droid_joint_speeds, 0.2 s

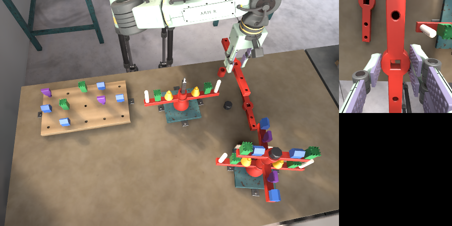R joints 14 112 -73 83 111 -108 -108, 668 273 178, 0 1 -100, 7 -100 -1, 37. Torso joints 584. Camera 1126 -23 776, -45 8 -89, 13 99 2

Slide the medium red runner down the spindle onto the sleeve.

[0.58, 0.03, 0.27, 0.07, 0.07, -0.22, -0.38, 0.99, 0.003]
